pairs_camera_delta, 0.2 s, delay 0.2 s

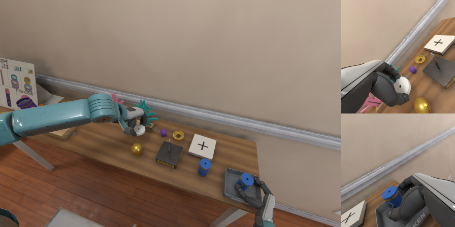R 284 267 564, -35 -34 87, 93 -27 27, 50, tips 16 14 124, 21 79 125, 4 79 125. L -133 63 621, 0 71 71, -47 63 -62, 43, tips 15 -18 124, 21 -77 125, 4 -77 125. Base. Camera 1423, 0 -70 -71

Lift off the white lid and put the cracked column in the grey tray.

R: position x=+3 y=-2 z=-12 grip=-1 thumb thumb_x=-1 thumb_y=+1 thumb_z=+0 index index_x=+0 index_y=+0 index_z=+0 middle middle_x=+0 middle_y=+0 middle_z=+0 | L: position x=+0 y=+0 z=+0 grip=-15 thumb thumb_x=+5 thumb_y=-38 thumb_z=-13 index index_x=-1 index_y=+27 index_z=-8 middle middle_x=+0 middle_y=+14 middle_z=-4 | base forward=+0 left=+0 turn_left=+0.0
